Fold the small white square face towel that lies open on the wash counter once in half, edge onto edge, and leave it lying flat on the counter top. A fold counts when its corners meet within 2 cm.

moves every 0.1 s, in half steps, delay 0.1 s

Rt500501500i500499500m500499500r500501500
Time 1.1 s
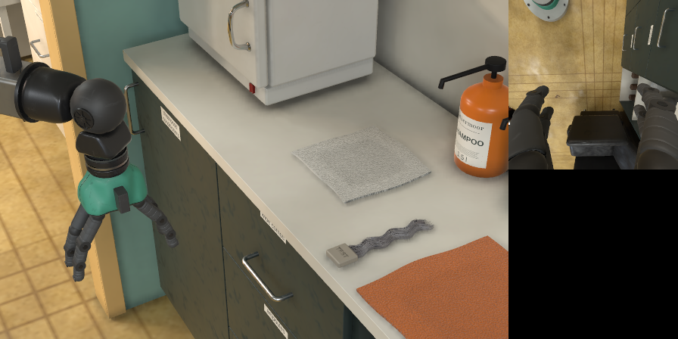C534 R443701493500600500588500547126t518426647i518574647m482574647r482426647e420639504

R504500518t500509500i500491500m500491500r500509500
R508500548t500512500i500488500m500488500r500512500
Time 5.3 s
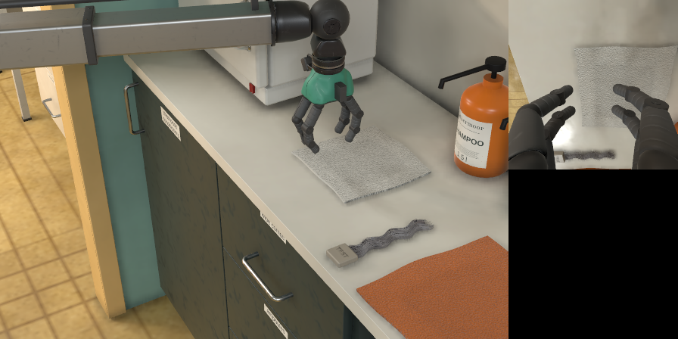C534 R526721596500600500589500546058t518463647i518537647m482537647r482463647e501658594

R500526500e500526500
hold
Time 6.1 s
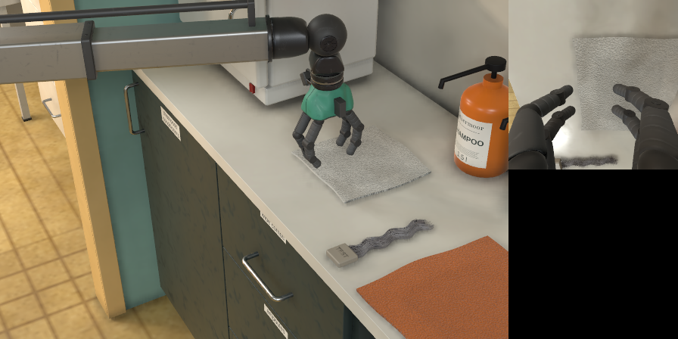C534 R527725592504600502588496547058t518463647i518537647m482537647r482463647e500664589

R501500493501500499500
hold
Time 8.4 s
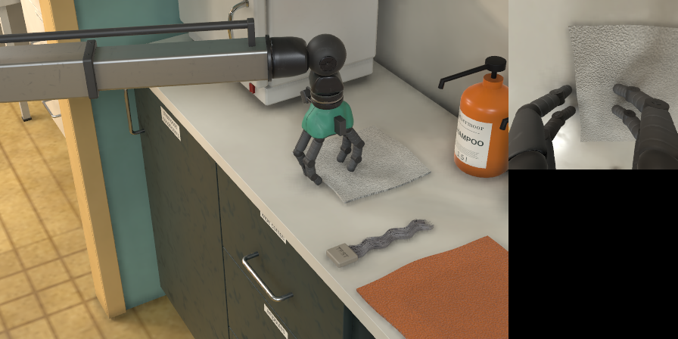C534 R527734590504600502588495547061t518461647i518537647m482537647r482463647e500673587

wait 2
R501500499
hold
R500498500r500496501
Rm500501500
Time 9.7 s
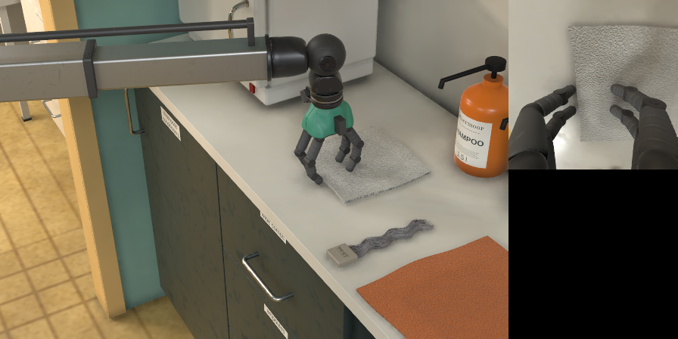C534 R527733590505600503588494547050t518467647i518533647m482534647r482465647e499672587

Rt500506500i500495500m500495500r500505500
Rt500505500i500495500m500495500r500505500
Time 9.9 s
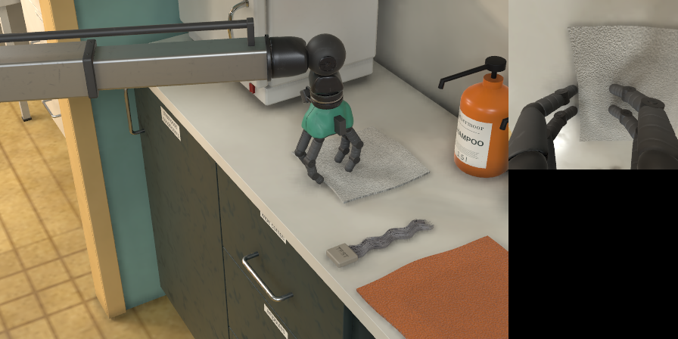C534 R527733590505600503588494547044t518471647i518531647m482531647r482467646e499672587

Rt500506500i500495500m500495500r500505500
Rt500506500i500494500m500495500r500505500
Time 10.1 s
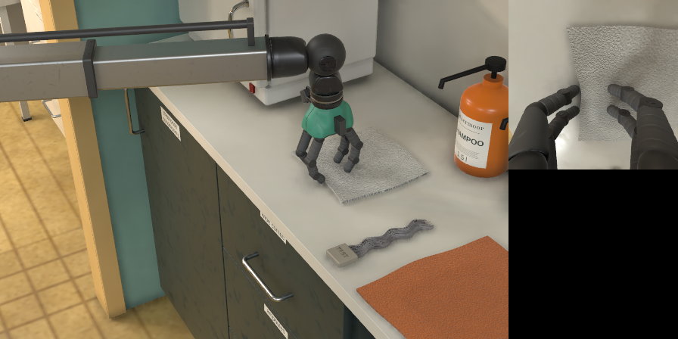C534 R527733590505600503588494547039t518473647i518529647m482529647r482470647e499672587

Rt500506500i500494500m500495500r500505500
Rt500506500i500494500m500495500r500505500
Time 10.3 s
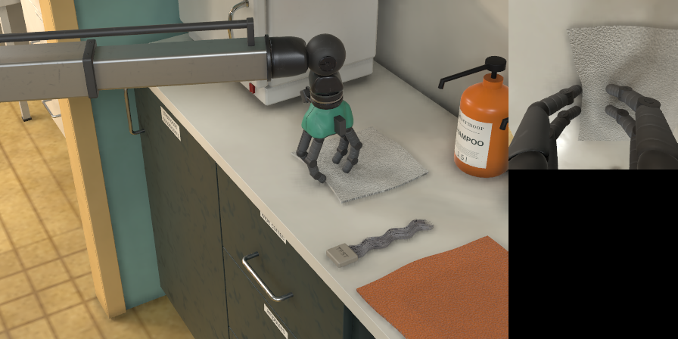C534 R527733590505600503588494547033t518477647i518526647m482526647r482473647e499672587

Rt500506500i500494500m500495500r500505500
Rt500506500i500494500m500495500r500505500
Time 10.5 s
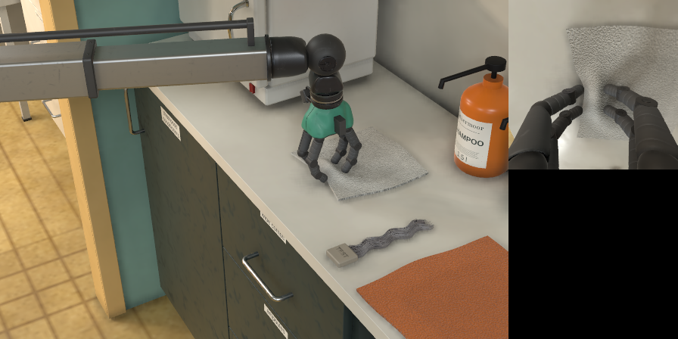C534 R527733590505600503588494547026t518480647i518523647m482523647r482476647e499672587

Rt500506500i500494500m500494500r500505500
Rt500507500i500494500m500494500r500505500
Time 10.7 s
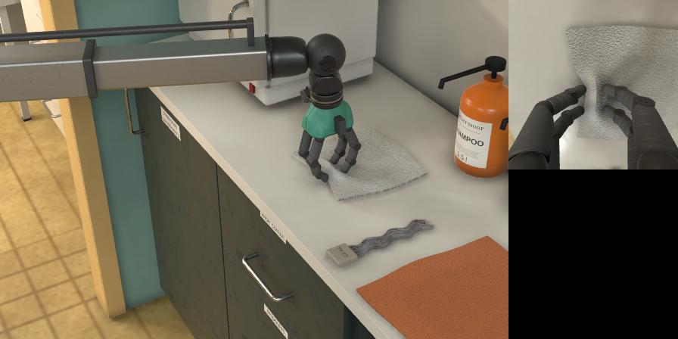C534 R527733590505600503588494547020t518484647i518520647m482521647r482478647e499672587

Rt500507499i500494499m500494499r500505500
Rt500507499i500494500m500494500r500505500
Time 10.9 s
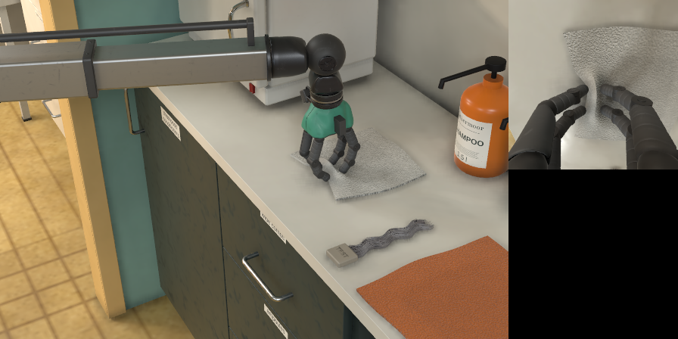C534 R527733590505600503588494547014t518487648i518517647m482518647r482481647e499672587

Rt500507499i500494500m500494500r500505500
Rt500506500i500495500m500495500r500505500
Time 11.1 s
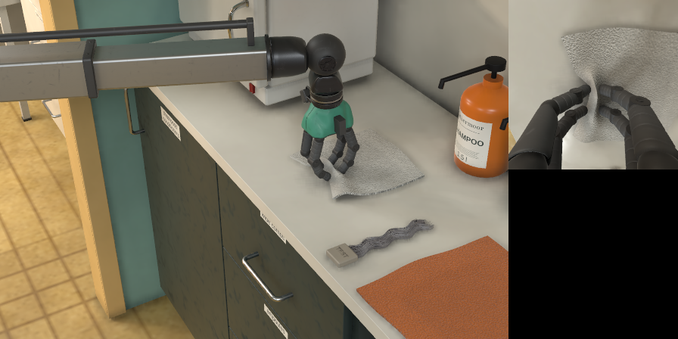C534 R527733590505600503588494547007t518491647i518514647m482515647r482484647e499672587

R501502499t500506500i500494500m500494500r500505500
Rt500508499i500498499m500494500r500506500
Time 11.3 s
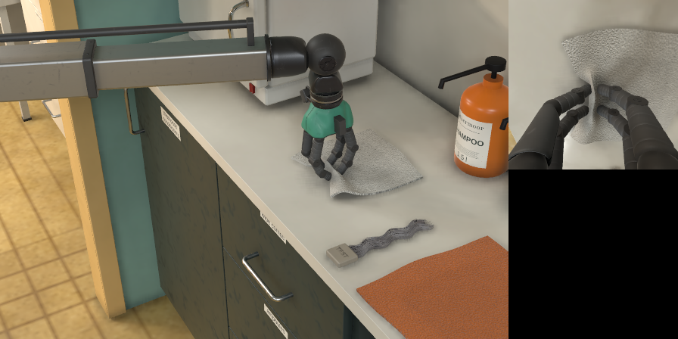C534 R527733590505600503588494547005t518492648i518513647m482512647r482486647e499672587

Rt500503498m500494500r500506500
Rm500493499r500506500
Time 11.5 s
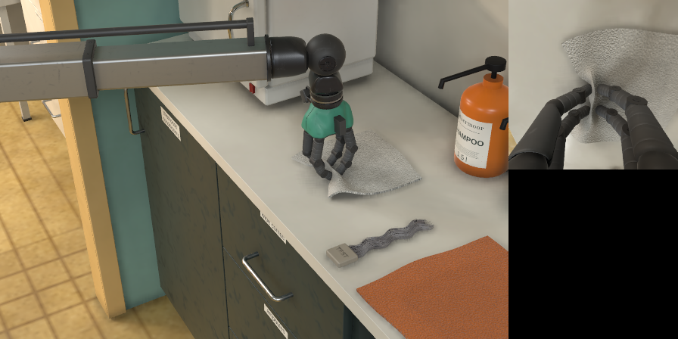C534 R527733590505600503588494547004t518493649i518513648m482510647r482489647e499672587

Rm500497499r500507499
Rt500503498i500498499m500496498r500504498
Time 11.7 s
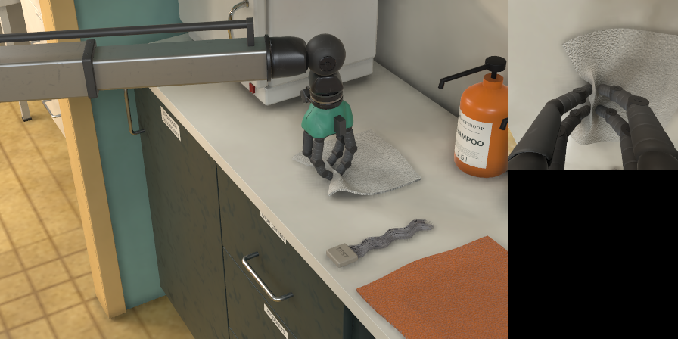C534 R527733590505600503588494547005t518493648i518514647m482510648r482490648e499672587

Rt500509496i500491496m500489495r500511495
Rt500514494i500483493m500481491r500518491
Rt500517492i500478490m500476488r500523488
hold
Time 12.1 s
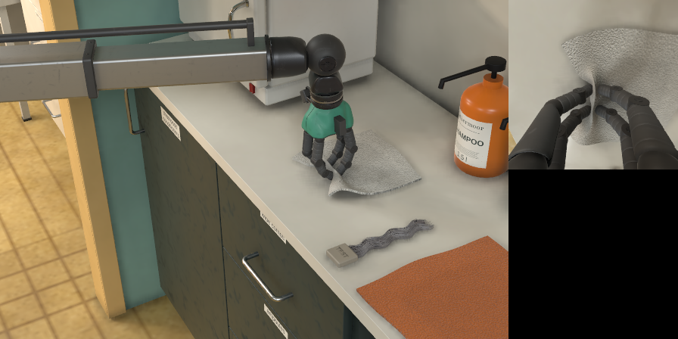C534 R527734590505600503588494547003t518495647i518513646m482510647r482491647e499672587

Rr500522489
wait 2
R499500499
R499492499e499492499
R500484500e500482500
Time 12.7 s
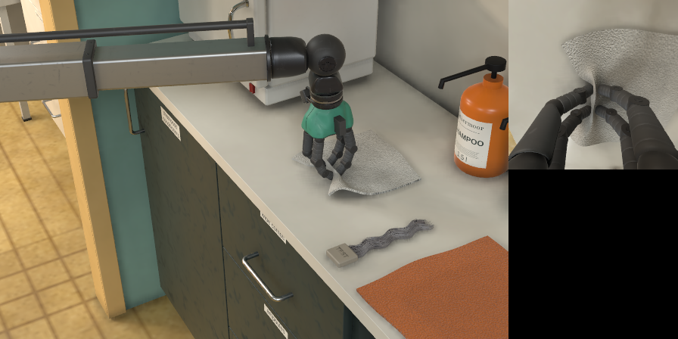C534 R527733590505600503588494547002t518495647i518513646m482509647r482491647e499672587

R500482500e500482500
R500490500
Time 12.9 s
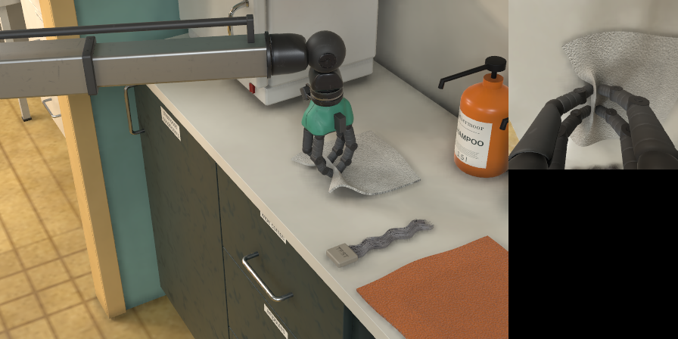C534 R527731590505600503588494547002t518495647i518513646m482509647r482491647e499670587

hold
hold
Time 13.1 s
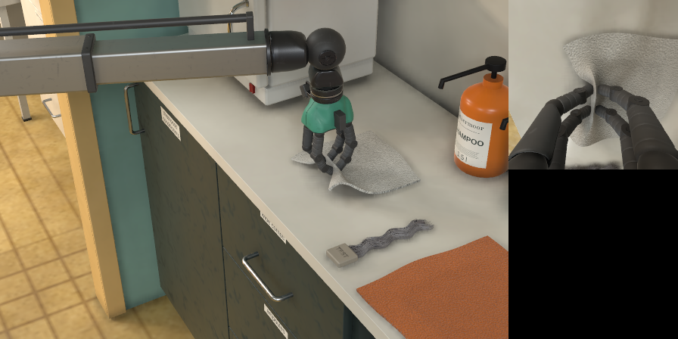C534 R527731590505600503588494547002t518495647i518513646m482509647r482491647e499669587

hold
R500496500506500486500
R500492500514500472500
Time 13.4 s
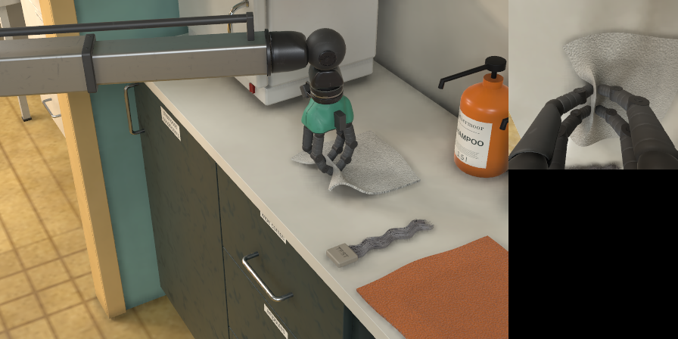C534 R527731590505600503588494547002t518495647i518513646m482509647r482491647e499669587

R500486500517500466500
R507480501517500466500
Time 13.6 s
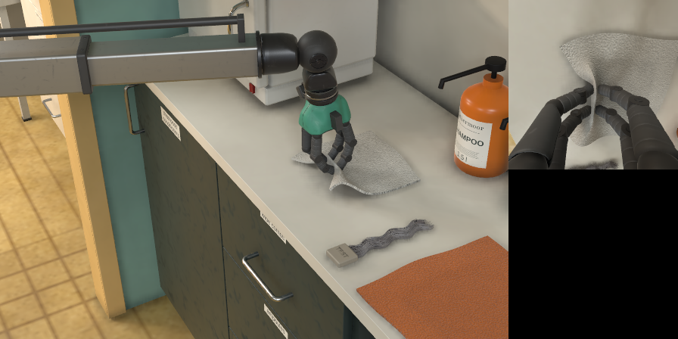C534 R528730590515599508587483547002t518495647i518514647m482509647r482491647e493669584

R514476506517500466500
R520472509517502469500
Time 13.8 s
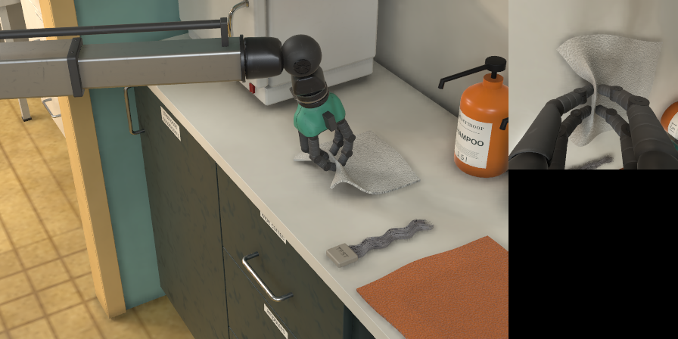C534 R529728591527595514584469545002t518496647i518514647m482510647r482491647e487669581

R528474514514504475500
R535478516511504480500
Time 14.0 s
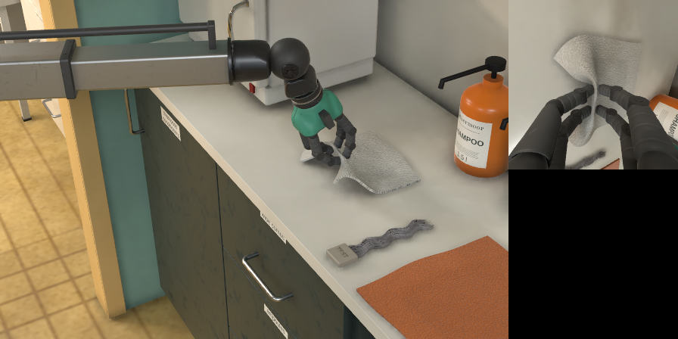C534 R531725592539590520580457542002t518496647i518514647m482510648r482492647e482669579

R538484516507504487500
R538494516503504494500
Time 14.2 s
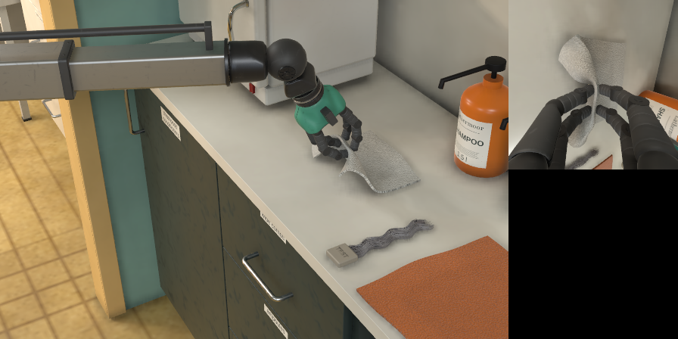C534 R535722594546586523577449539002t518496647i518514647m482510648r482492647e482669579

R537504517497504503500
R535512516494504511500
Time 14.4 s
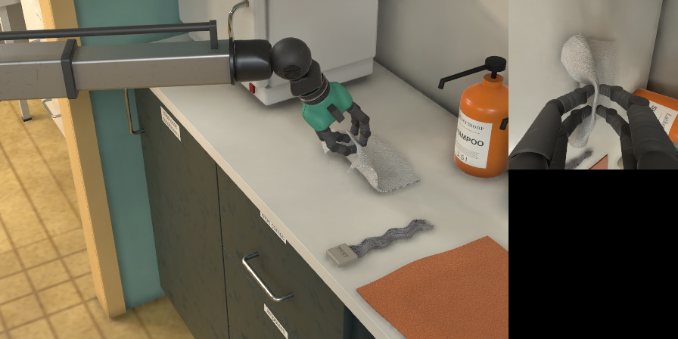C534 R539721596548585523576447537002t518496647i518514647m482510648r482492647e485669580

R532520516490502518500
R528524514489502525500
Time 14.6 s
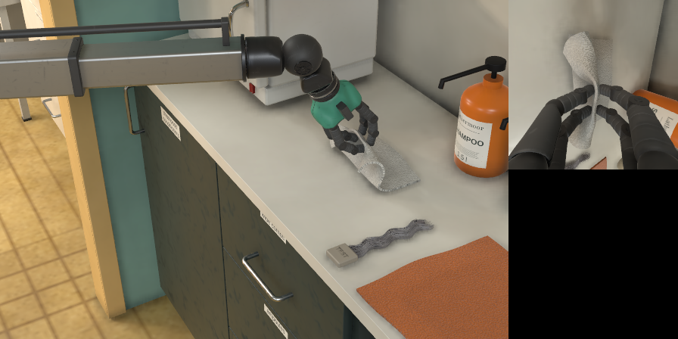C534 R543723597545587521579450537002t518496647i518514647m482510648r482492647e490669583

R524526513487502530500
R520524509484502532500
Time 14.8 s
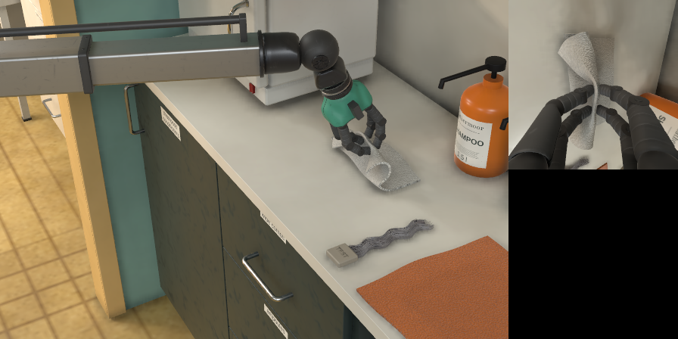C534 R546726599537591517583459538002t518496647i518514647m482510648r482492647e498669587

R516520507484502535500
R511514506486502534500
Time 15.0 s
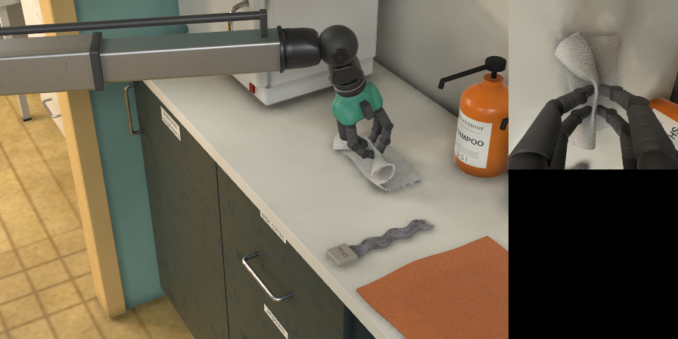C534 R548728600526596511587472540002t518496647i518514647m482510647r482492647e507669591

R507506501491500520500
R503502500
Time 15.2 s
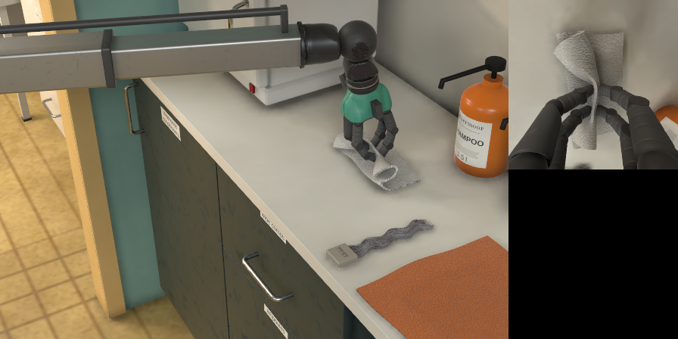C534 R549730600513599506590486540002t518496647i518514647m482509647r482491647e516669594

hold
hold
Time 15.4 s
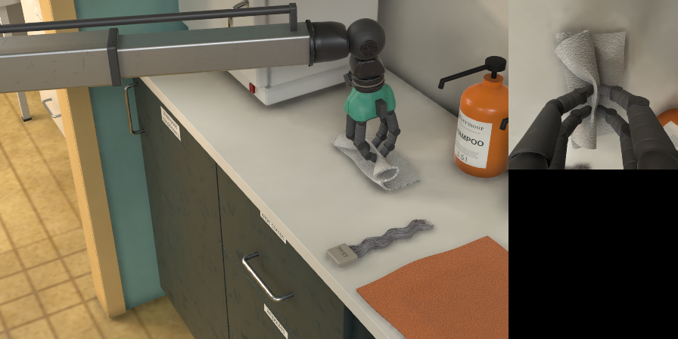C534 R549730600511599505591488541002t518496647i518514647m482509647r482491647e518669595

hold
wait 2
R501500501t500511494i500481492m500481491r500518491
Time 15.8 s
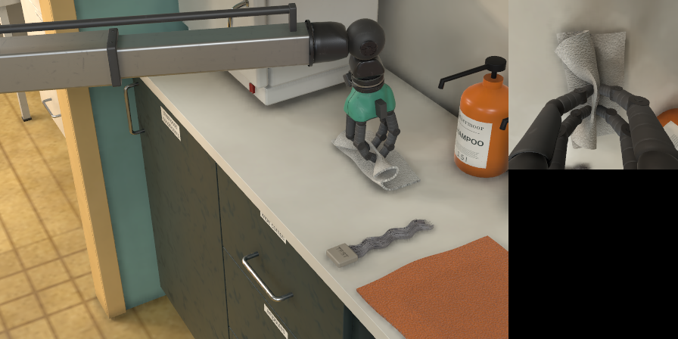C534 R549730600511599505591488541002t518496647i518514647m482509647r482491647e518669595

R503500503t500496498i500496497m500497496r500502496
R506500503501502499500t500479499i500512499m500515499r500484499
R507498501t500474500i500518500m500522500r500478500
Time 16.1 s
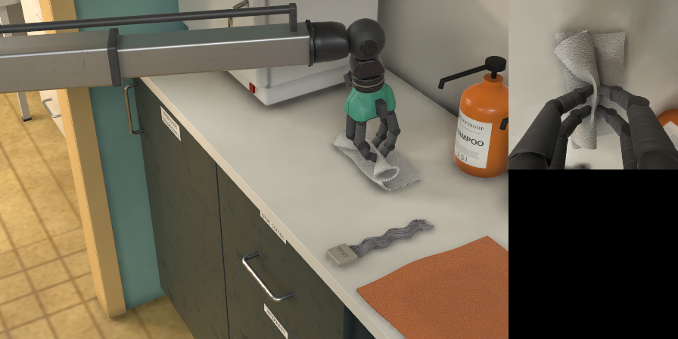C534 R549730600511599505591488541003t518494647i518513646m482510647r482491647e518669595

R508498503501500496500t500476500i500520501m500524500r500475501
R511498506501500493500t500489500i500511501m500513500r500486501
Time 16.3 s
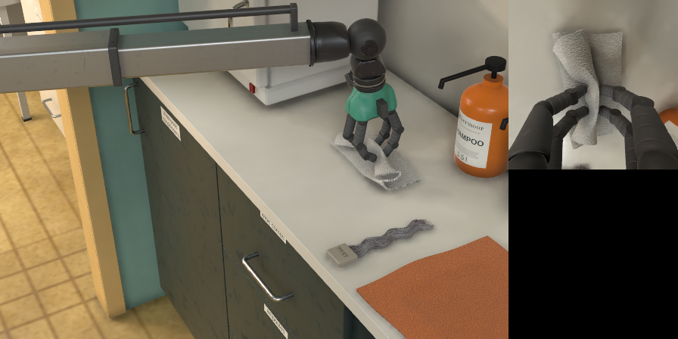C534 R550730600511599505591488540026t518478646i518521646m482519646r482481646e518669595

R516498507504500490500t500497500r500495500
R520496509506500489500t500501500
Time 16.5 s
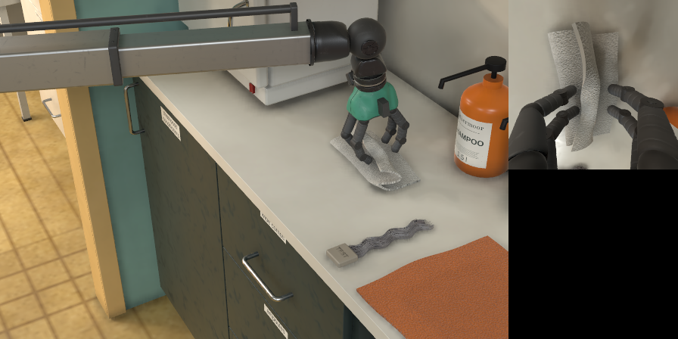C534 R551730601514599506590485540048t518467646i518531646m482532646r482468647e518669595

R524494510506500486500r500501500
R527490513507500484500
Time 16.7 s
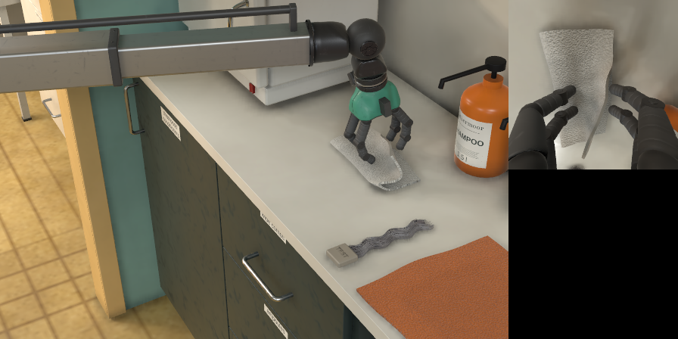C534 R554730602518598508590480540048t518468646i518532647m482532646r482467647e518669595

R530490513509500483500
R530488513507500482500
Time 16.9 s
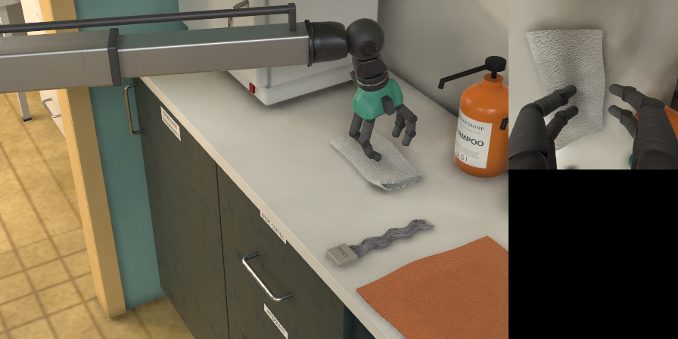C534 R557729604524597510588474539048t518468646i518532647m482532646r482468647e517669595

R528486514509500480500
R527482513510500479500
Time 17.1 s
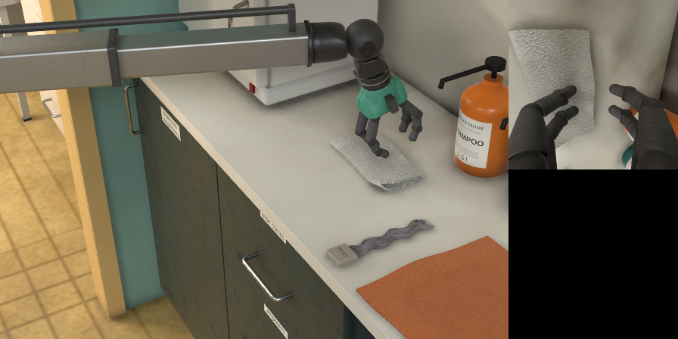C534 R560727605530594513586467538048t518468646i518532647m482532646r482468647e517669595

R527482510510500479500
R527480510509500480500
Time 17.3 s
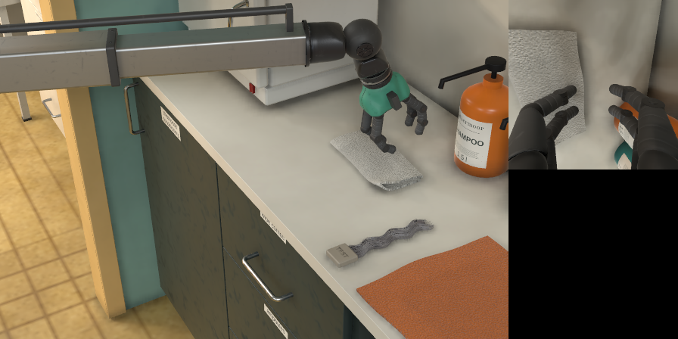C534 R564725607537591517584459537048t518468646i518532647m482532646r482468647e516669594

R525478511509500480500
R521480510507500482500
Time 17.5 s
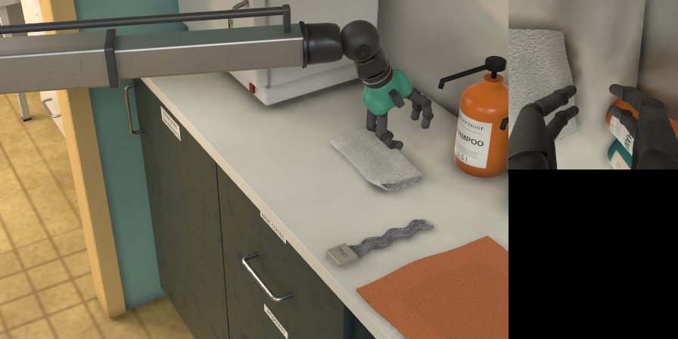C534 R567723608544588520580452535048t518468646i518532647m482532646r482468647e515669594

R513486507504500487500
R510492504503500494500
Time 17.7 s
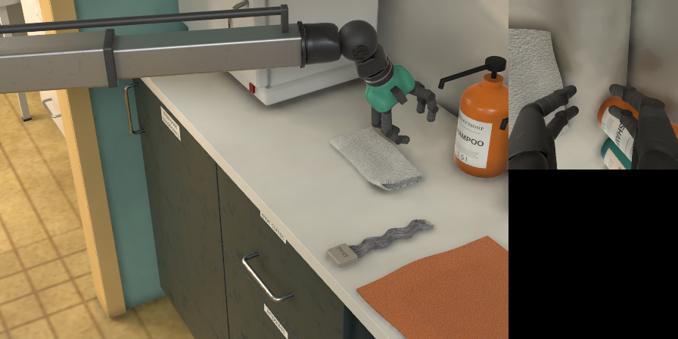C534 R569721609550584522577445534048t518468646i518532647m482532646r482468647e514669593

hold
R501498501501500499500
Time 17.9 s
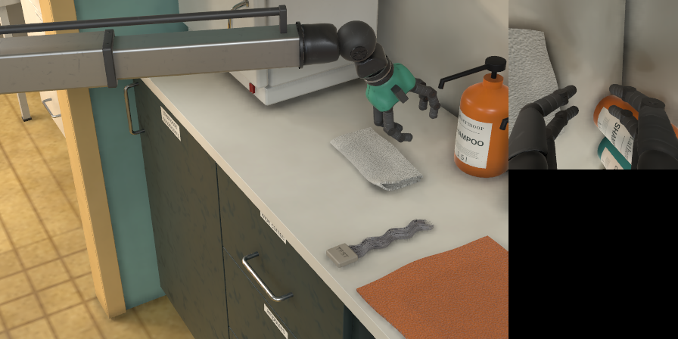C534 R570720609552582523575443533048t518468646i518532647m482532646r482468647e514669593

hold
hold
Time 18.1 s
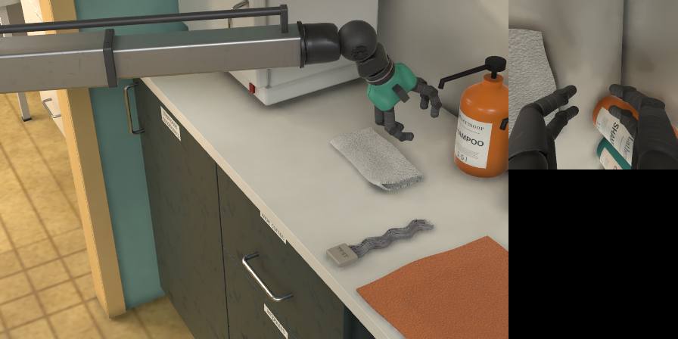C534 R571720610552582523575443533048t518468646i518532647m482532646r482468647e514669593

hold
R500492500e500492500
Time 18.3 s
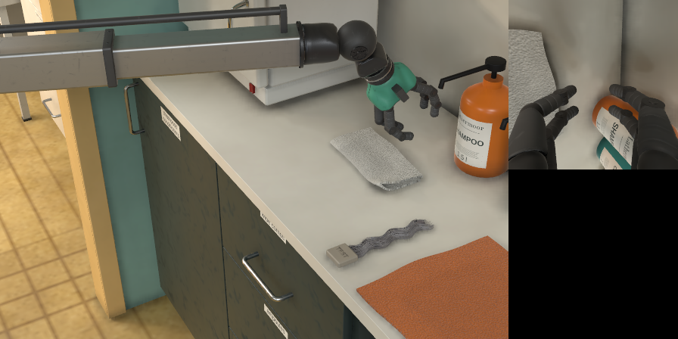C534 R571720610552582523575443533048t518468646i518532647m482532646r482468647e514669593

R500476500e500476500
R499460499e499462499
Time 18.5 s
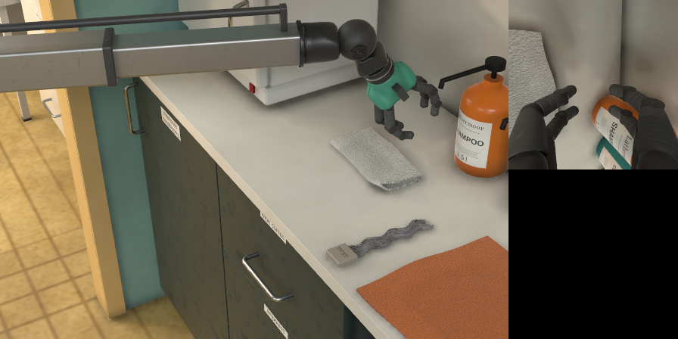C534 R571718610552582523575443533048t518468646i518532647m482532646r482468647e514669593

R499448499e496456499
R500442500e492456497
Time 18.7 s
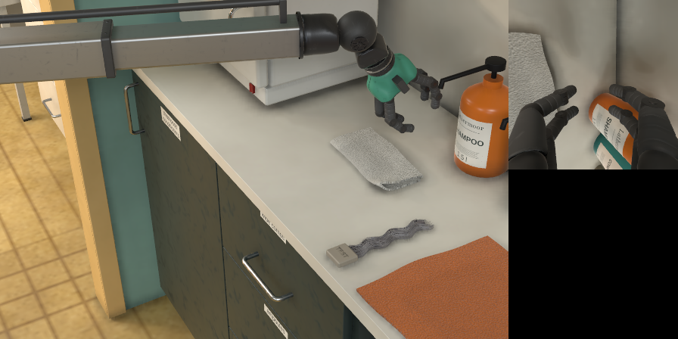C534 R571713610553582523575442533048t518468646i518532647m482532646r482468647e513665593

R500444500e496456499
R500448500e499456499
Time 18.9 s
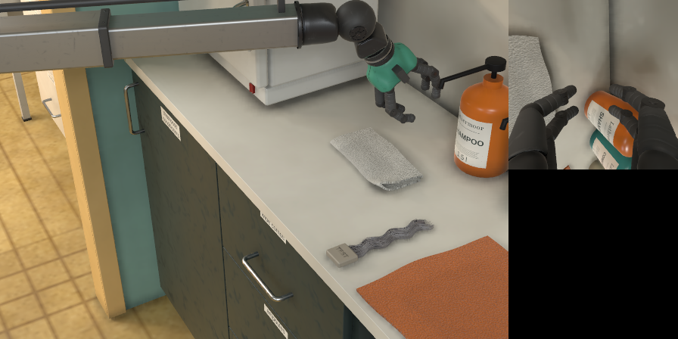C534 R571708610554581524574441532048t518468646i518532647m482532646r482468647e513659593

R500452500e501456501
R500460500e506456503
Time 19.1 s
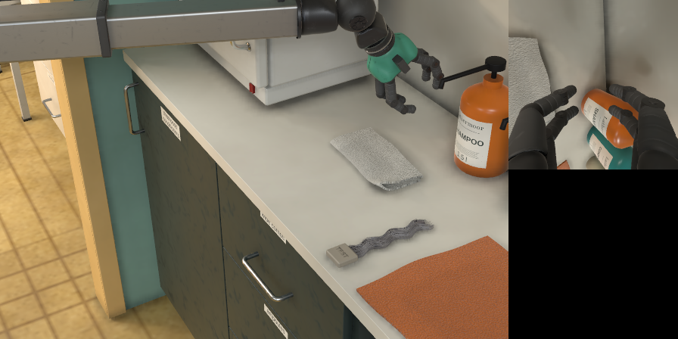C534 R571703610554581524574441532048t518468646i518532647m482532646r482468647e513654593

R500474500e506470503
hold
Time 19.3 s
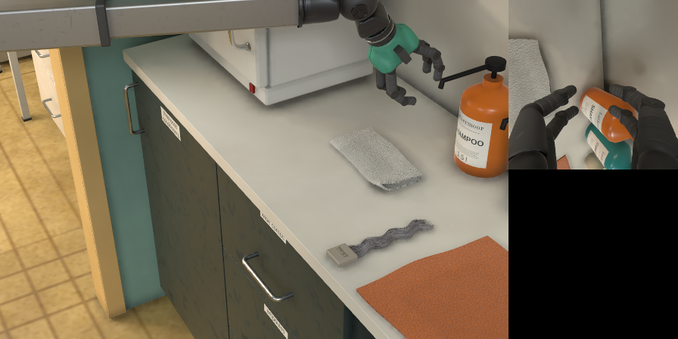C534 R571699609553582523575442533048t518468646i518532647m482532646r482468647e513649593

hold
hold
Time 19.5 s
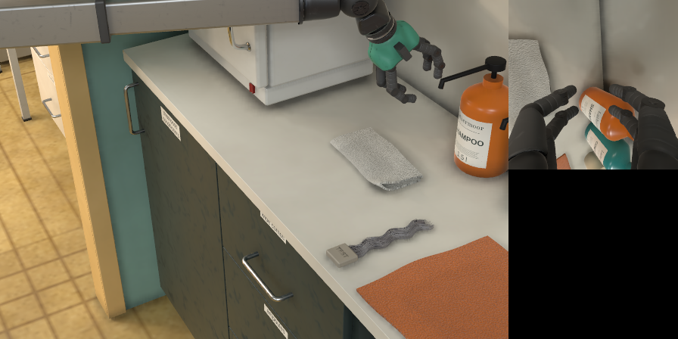C534 R571698609552582523575443533048t518468646i518532647m482532646r482468647e513648593

hold
R479502490499500501500t500496500i500505500m500504500r500496500
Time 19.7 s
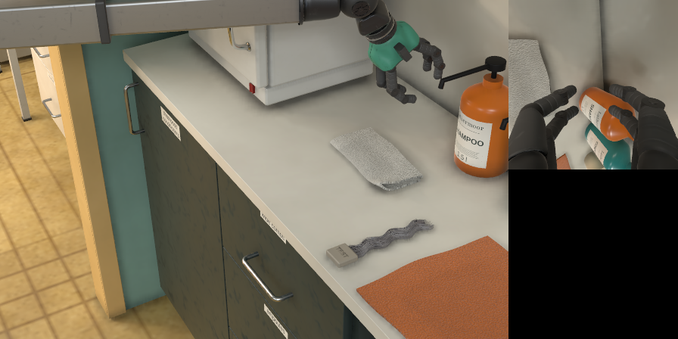C534 R571698610552582523575443533048t518468646i518532647m482532646r482468647e513648593

R456506479497500506500t500487500i500513500m500513500r500487500
R435508468496500507500t500479500i500521500m500521500r500479500
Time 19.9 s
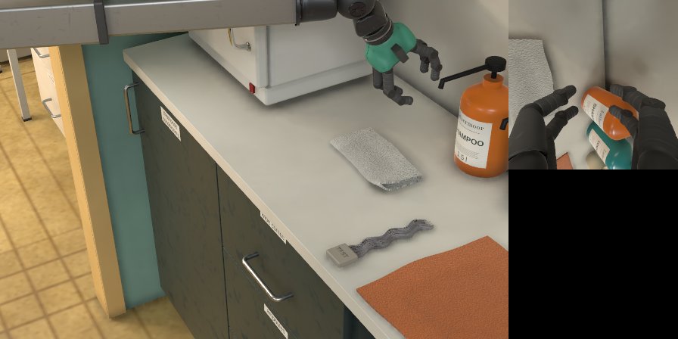C534 R567699608552583523576444533051t518466646i518534647m482534646r482467647e512648593

R425510464496498507500t500475500i500526500m500526500r500474500
R421510463497498508500t500473500i500527500m500527500r500472500
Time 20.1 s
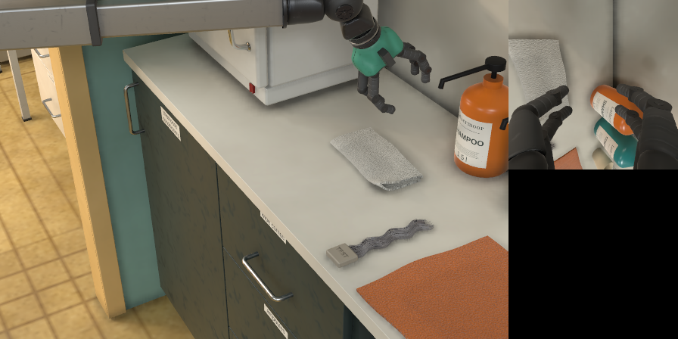C534 R560700604549584521577446534078t518452647i518547647m482547647r482454647e506648590

R422510461497500508500t500479500i500523499m500523499r500477499
R434510467497500508500t500488500m500515499
